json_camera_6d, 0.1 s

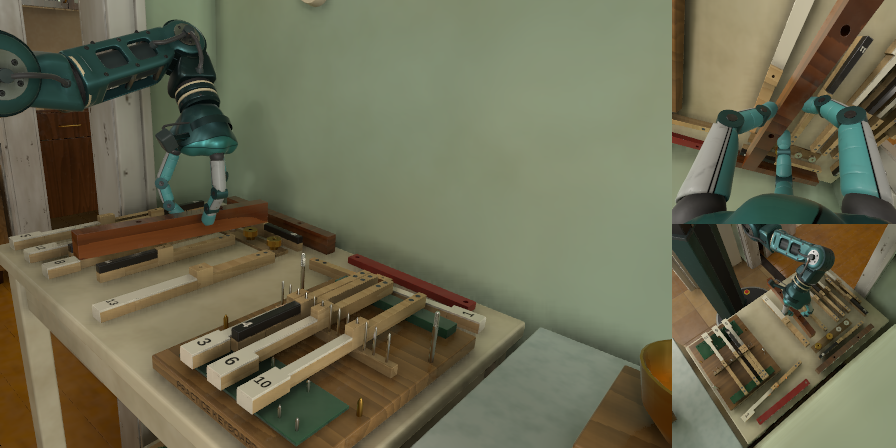R -205 -20 780, -10 95 31, -69 -29 67, 37, tips 0 -17 154, 27 16 153, -27 16 153. Base. Camera 358, 6 -94 -33
{"arm": {"position": [-0.205, -0.020, 0.780], "rotation": [-0.719, 0.150, -0.678, -0.688, -0.289, 0.666], "gripper": 0.037, "thumb": [0.000, -0.017, 0.154], "index": [0.027, 0.016, 0.153], "middle": [-0.027, 0.016, 0.153]}, "base": [0.000, 0.000, 0.000]}

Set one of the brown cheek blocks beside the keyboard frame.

{"arm": {"position": [-0.165, 0.001, 0.741], "rotation": [-0.721, 0.150, -0.677, -0.687, -0.285, 0.669], "gripper": 0.022, "thumb": [0.000, 0.001, 0.145], "index": [0.025, 0.015, 0.152], "middle": [-0.024, 0.014, 0.152]}, "base": [0.000, 0.000, 0.000]}
